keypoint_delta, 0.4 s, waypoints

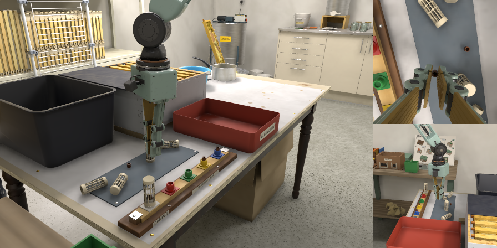R -97 402 812, -3 100 1, -57 -3 82, 11. Camera 1250, 0 37 93, 100 0 0

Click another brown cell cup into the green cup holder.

R574500449501499507513500490
